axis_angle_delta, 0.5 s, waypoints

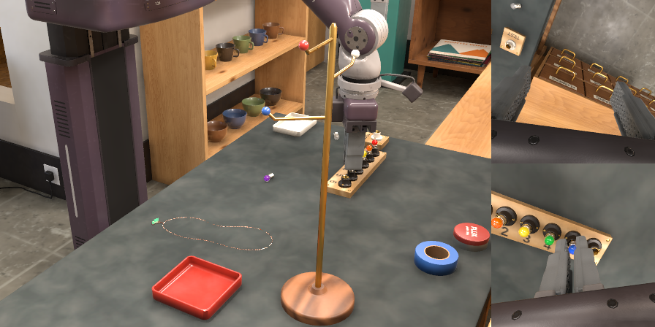R 611 -162 48, 0 0 -100, 53 -85 0, 10. L 528 150 202, 0 -1 -100, -28 96 -1, 94. Camera 945 -1073 526, -46 76 -45, 86 51 -1

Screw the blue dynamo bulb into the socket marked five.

right position: 0.0 0.0 0.5; rotation: -0.03 -0.01 1.00 11.7; gripper: 1.5
left position: 0.0 0.0 0.0
